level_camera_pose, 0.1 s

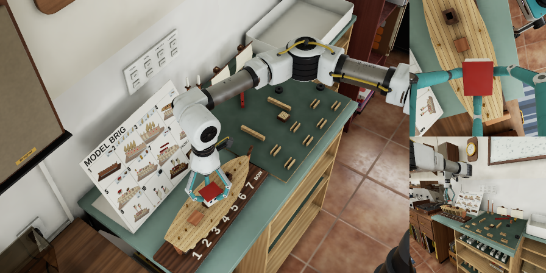R -50 1104 715, 2 100 -2, 10 -2 -99, 42, tips 0 -28 198, 26 14 199, -21 12 199. Base. Camera 2112, -4 76 64, 100 6 0
R487776429502600498510498401042t500500500i500500500m500500500 B500500500

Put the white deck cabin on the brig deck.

R487776428502600498510498401027t501514497i484484494m506496498 B504489517
